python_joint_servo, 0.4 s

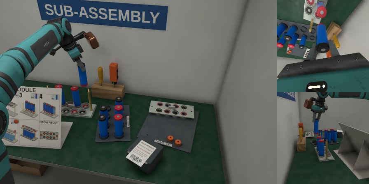R joints -12 6 84 -16 80 57, 756 89 1062, 24 -22 -95, 69 72 0, 37. Camera -72 -461 1587, 78 23 -58, 30 -95 2
arm.servo_j([-0.211, 0.102, 1.459, -0.271, 1.391, 0.996])
arm.gripper.move(0.037)

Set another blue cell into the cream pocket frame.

arm.servo_j([-0.341, 0.104, 1.445, -0.300, 1.459, 1.176])
arm.gripper.move(0.027)
